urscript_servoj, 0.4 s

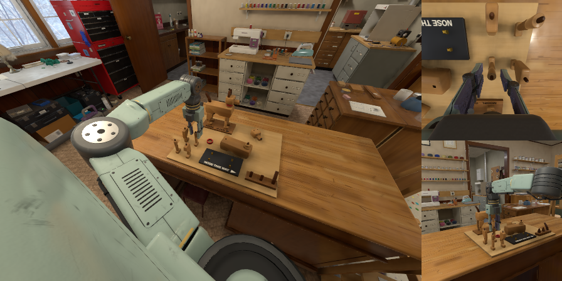R joints -88 105 95 85 74 87 -6, 628 409 103, 0 0 -100, -18 98 0, 36. Torso joints 619. Base. Head 34 45. Camera 224 45 581, 59 39 -71, 56 -83 0
servoj([-1.5373, 1.8380, 1.6557, 1.4755, 1.2948, 1.5172, -0.1049])
rq_move(179)
set_torso([0.619])
set_base([0.000, 0.000, 0.0000])
set_head([0.5893, 0.7832])

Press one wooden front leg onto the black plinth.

servoj([-1.5385, 1.8238, 1.6697, 1.4842, 1.3082, 1.4987, -0.1174])
rq_move(255)
set_base([0.000, 0.000, 0.0001])
